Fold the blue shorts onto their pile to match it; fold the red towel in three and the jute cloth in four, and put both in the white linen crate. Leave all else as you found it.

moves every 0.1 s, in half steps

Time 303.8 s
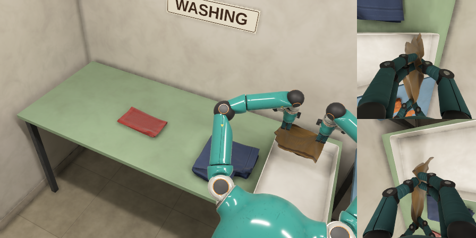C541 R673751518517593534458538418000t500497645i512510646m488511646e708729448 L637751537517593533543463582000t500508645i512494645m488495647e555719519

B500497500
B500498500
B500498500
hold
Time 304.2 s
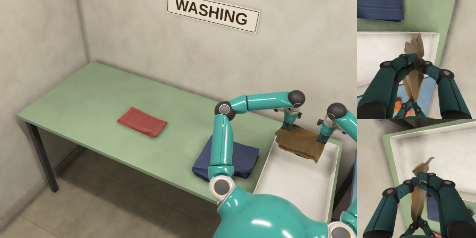C541 R674751518517593533458538418000t500497645i512510646m488511646e708729447 L638751537517593533543463582000t500508645i512494645m488495647e556719519

hold
hold
hold
hold
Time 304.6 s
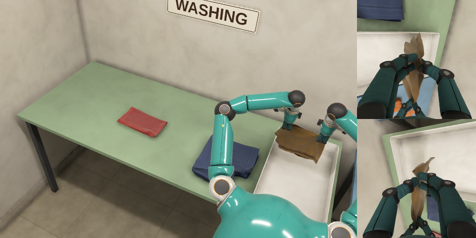C541 R674751518517593533458538418000t500497645i512510646m488511646e709729447 L638751537517593533543463582000t500508645i512494645m488495647e556719519

hold
hold
hold
hold
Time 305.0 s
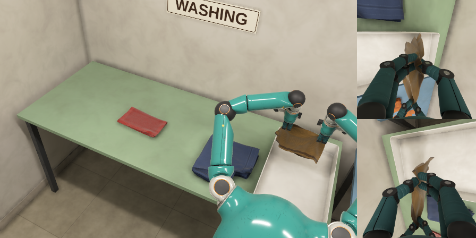C541 R674751518517593533458538418000t500497645i512510646m488511646e709729447 L638751537517593533543463582000t500508645i512494645m488495647e556719519

hold
hold
hold
hold
hold
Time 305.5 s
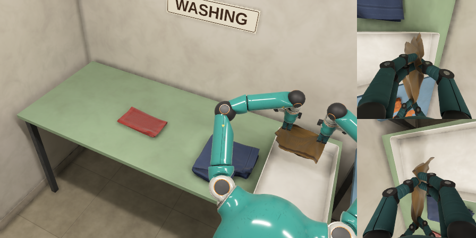C541 R674751518517593533458538418000t500497645i512510646m488511646e709729447 L638751537517593533543463582000t500508645i512494645m488495647e556719519

hold
hold
hold
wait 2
R526500517503500499500 L526500517503500499500
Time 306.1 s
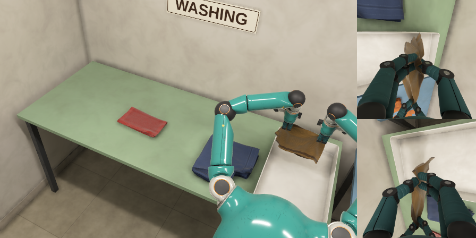C541 R674751518517593533458538418000t500497645i512510646m488511646e709729447 L638751537517593533543463582000t500508645i512494645m488495647e556719519

R552500534508500496500 L553502532508500496500
R562504541509500497500 L562504537509498497500
R556502542509498497500 L557504538510498495500
R550502542508498494500 L548504539508498494500
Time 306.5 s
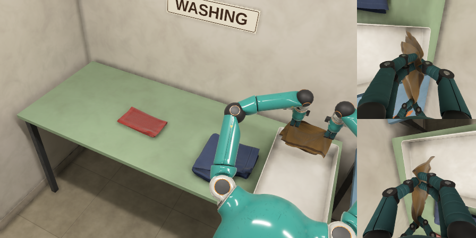C541 R686752526519590539459543420000t500497645i512510646m488511646e711732447 L650752544519590539541457580000t500508645i512494645m488495647e567720518

R544504540508500494500 L544504540508500494500
R537504542509500497500 L537504542510500495500
R532506542509498497500e498504506 L532506542510498495500
R527510545508498494500 L527510545508498494500
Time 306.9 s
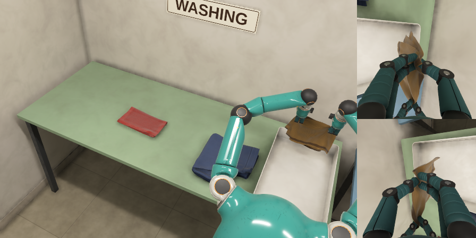C541 R695753536522587545461550422000t500497645i512510646m488511646e711734448 L659753555522587545538450578000t500508645i512494645m488495647e574722518

R524512548508500494500 L525514546508500496500
R522520547508500496500 L523520545508500496500
R523524545508500496500 L523524545508500494500
R520528540508500496500 L521528538508500496500
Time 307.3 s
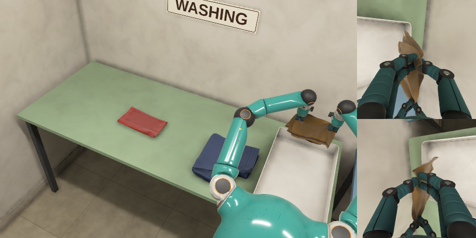C541 R700758547525583549463555425000t500497645i512510646m488511646e709737452 L664758565525583550537445575000t500508645i512494645m488495647e579727519

R517528533509500497500 L516530535508500496500
R513530525 L513532525
R508532520 L509532518503500499500
R508534515 L508534515
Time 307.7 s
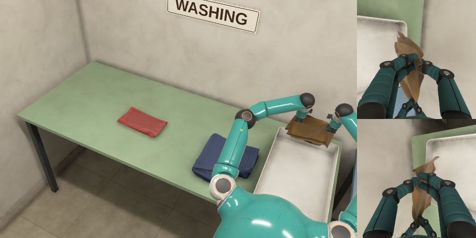C541 R703763552526582552464558427000t500497645i512510646m488511646e709741455 L666763570526582552536442573000t500508645i512494645m488495647e581731521

R506538513498500499500 L506538513500500500500
R505540510497500501500 L507538511497500501500
R505540510 L506540508
R504534506497500501500e502510501 L503536505497500501500e503510505
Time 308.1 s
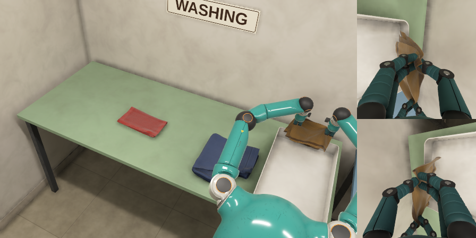C541 R704773555525582551463557426000t500497645i512510646m488511646e710745456 L668773573525582551537443574000t500508645i512494645m488495647e582735522

R502532501 L499532502e499506504
R497528497497500501500 L497530497497500501500
R496528492 L496528492
R495524490497500501500 L495524490497500501500
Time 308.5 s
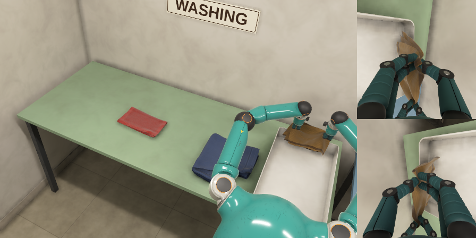C541 R704779554525584549463555425000t500497645i512510646m488511646e711747456 L667779572524583550537445575000t500508645i512494645m488495647e581737523

R494522485 L494522487
R491520482497500501500 L491520482497500501500
R490518480497500501500 L490518480496500501500
R489518477497500503500 L487516477
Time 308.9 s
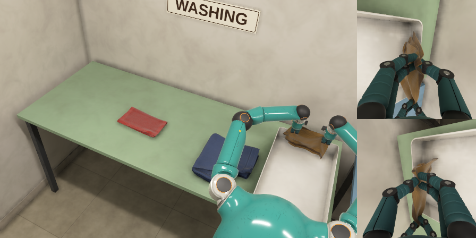C541 R702784550524585548462553424000t500497645i512510646m488511646e714749454 L665784568524585548537447576000t500508645i512494645m488495647e579737525

R486516472 L486516472497500501500
R483514469497500501500 L485514468497500503500
R485510468497500501500 L483510469
R490506480497500501500 L490506480
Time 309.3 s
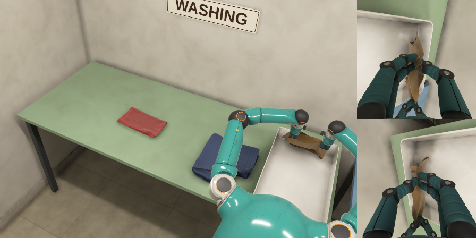C541 R699786543523586546462552423000t500497645i512510646m488511646e717750450 L662787561523586547538448577000t500508645i512494645m488495647e575736526

hold
R500502500 L500500500
hold
hold
hold
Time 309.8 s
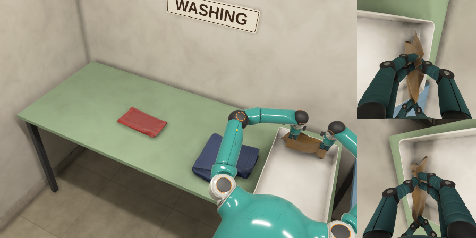C541 R698787543523586546462551423000t500497645i512510646m488511646e717750450 L662787561523586546538448577000t500508645i512494645m488495647e575736526

hold
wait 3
R493504489 L495504490
R488508479e509494486 L490508478
R488512473 L485510474
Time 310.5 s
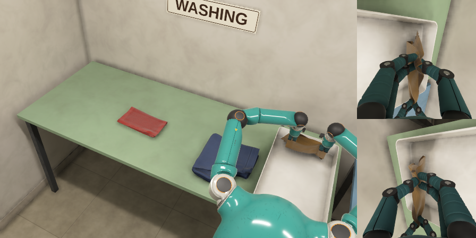C541 R697788540523586546462552423000t500497645i512510646m488511646e718750449 L660788558523586546538448577000t500508645i512494645m488495647e573736526

R488514473 L485512474
R487518475 L487516475
R487518475 L487518475
R489520475 L487522475
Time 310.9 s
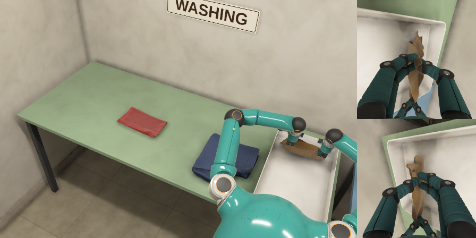C541 R694792534523586546462552423000t500497645i512510646m488511646e721751445 L657792552523585547538448577000t500508645i512494645m488495647e570736527

R487524475 L487526475
R487530475 L487530475
R487532475 L487532475
R487532475 L487532475e495504503
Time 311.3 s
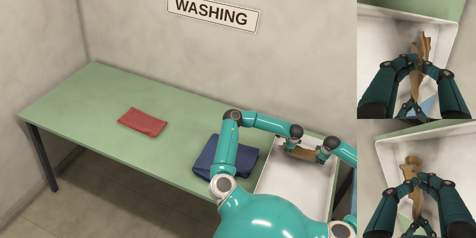C541 R691798529523586546462552423000t500497645i512510646m488511646e723753443 L655798547523585547538448577000t500508645i512494645m488495647e568737528

R487532475 L487530475e496500501
R489532475 L487530475
R489530477 L489530477
R489530477 L489530477497500501500
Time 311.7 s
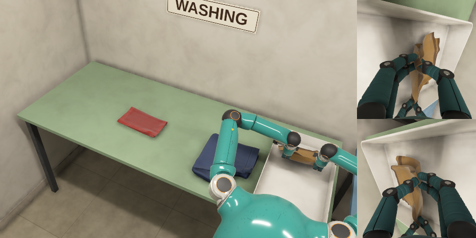C541 R689805523523586546462551423000t500497645i512510646m488511646e725756441 L652805542523586546538448577000t500508645i512494645m488495647e568738528

R488530479 L488528479
R490528480 L490528480
R491526482 L492526480
R492522485 L493522483
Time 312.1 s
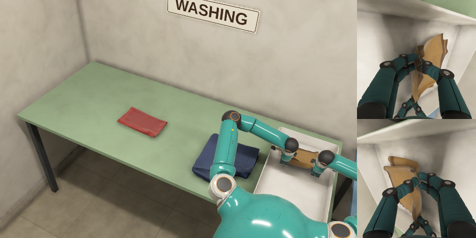C541 R686811519523586546462552423000t500497645i512510646m488511646e726758440 L650811537523586546538449577000t500508645i512494645m488495647e568740529

R494520485e501500496 L492520487
R494518487 L493518489
R495516490 L495516490
R496514492 L497512491
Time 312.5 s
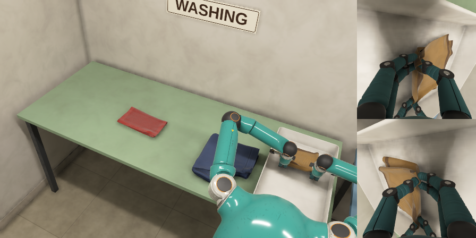C541 R685815517523586546462551423000t500497645i512510646m488511646e726759439 L649814535523586546538449577000t500508645i512494645m488495647e568741530

R496512492 L496510492
L497506497
hold
R500500500 L500500500
hold
R500498500 L500498500
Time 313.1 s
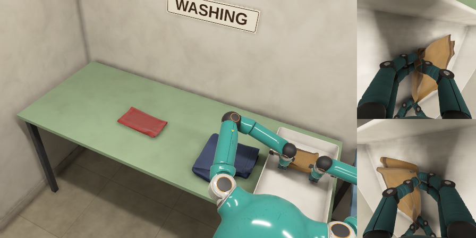C541 R685816516523586546462551423000t500497645i512510646m488511646e727760439 L648815534523586546538449577000t500508645i512494645m488495647e568742530

R503486505497500501500 L503486503e499486496
R504472508495500503500 L504474508497500501500
R505464510495500503500 L505466510495500503500
R506464513495500503500 L506464513493500502500
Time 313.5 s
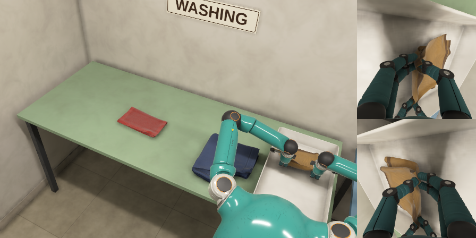C541 R686811517522587544461549422000t500497645i512510646m488511646e726757439 L649811535522587544539451578000t500508645i512494645m488495647e568739529

R508460515495500503500 L508462515495500503500
R509458518493500502500 L509458518494500504500
R510454520493500502500 L511454523494500504500
R511450525494500504500 L515452526493500502500
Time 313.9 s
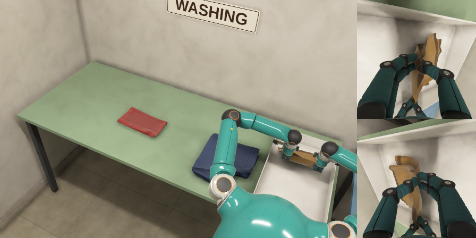C541 R688802521520590540460544420000t500497645i512510646m488511646e724753441 L651802539520590540540456580000t500508645i512494645m488495647e567737528

R513446530494500504500 L516448528493500502500
R517446533493500502500 L515446530494500504500
R517446533493500502500 L517446533494502504500e516484489
R515448530494500504500 L517448533493502502500
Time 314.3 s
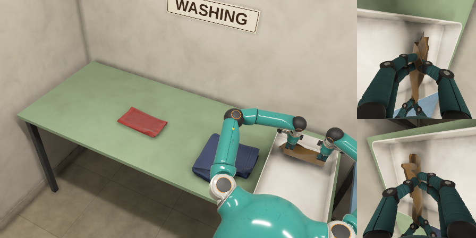C541 R690792527518592535459540418000t500497645i512510646m488511646e720749445 L654792545517592536541460582000t500508645i512494645m488495647e570734526

R515448530494500504500 L515448532493500502500
R515450530493500502500 L515452530494500504500
R514454528493500502500 L515454526494500504500
R513456525495500503500 L513456525495500503500
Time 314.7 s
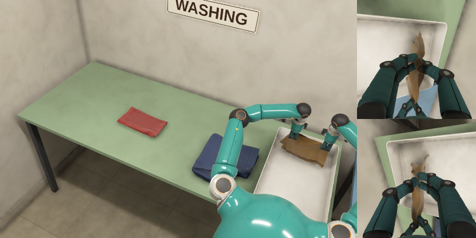C541 R694779534515594530458533415000t500497645i512510646m488511646e714745451 L657779552515594530542467584000t500508645i512494645m488495647e576733524

R511458523495500503500 L511458525495500503500
R511458523e470476522 L511460523
R511460523496500501500e465476522 L512462521497498503500
R508464520495500503500e463476524 L511464518495500503500
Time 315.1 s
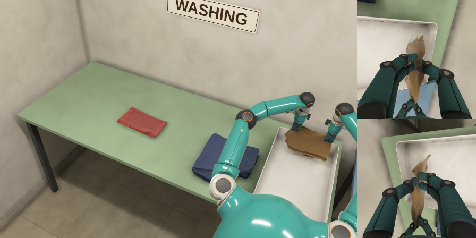C541 R696770539513596526458529414000t500497645i512510646m488511646e707740456 L660770557513596526543471586000t500508645i512494645m488495647e583731520

R504480512e479488514 L506480513
R503492503 L501492504500500500500
hold
L500500500
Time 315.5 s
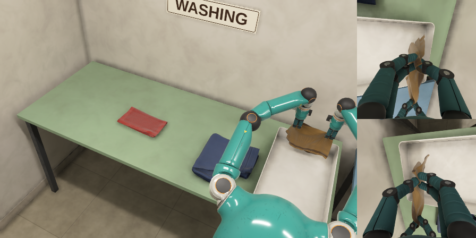C541 R697768540512596525457528414000t500497645i512510646m488511646e705739458 L661768558513596525543472586000t500508645i512494645m488495647e586731519

hold
hold
hold
hold
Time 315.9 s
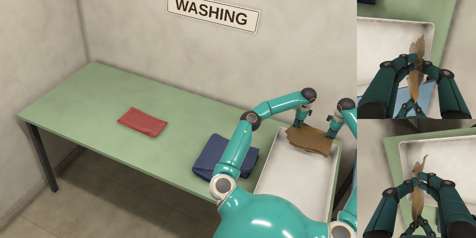C541 R697768540512596525457528414000t500497645i512510646m488511646e705739458 L661768559513596525543472586000t500508645i512494645m488495647e586731519

hold
hold
hold
hold
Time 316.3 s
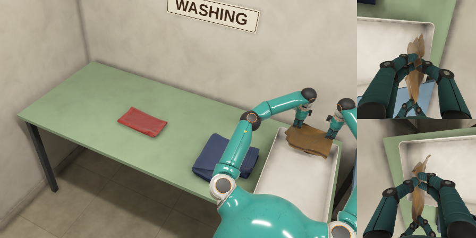C541 R697768540512596525457528414000t500497645i512510646m488511646e705739458 L661768559513596525543472586000t500508645i512494645m488495647e586731519

hold
hold
hold
hold
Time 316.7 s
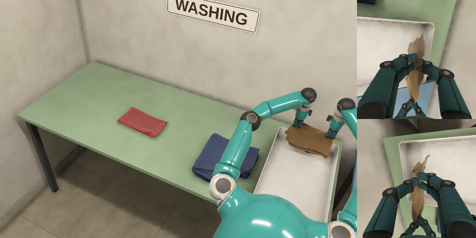C541 R697768540512596525457528414000t500497645i512510646m488511646e705739458 L661768559513596525543472586000t500508645i512494645m488495647e586731519

hold
hold
hold
hold
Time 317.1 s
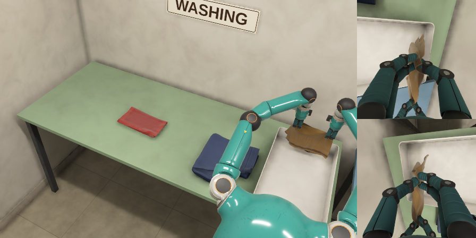C541 R697768540512596525457528414000t500497645i512510646m488511646e705739458 L661768559513596525543472586000t500508645i512494645m488495647e586731519

hold
hold
hold
hold
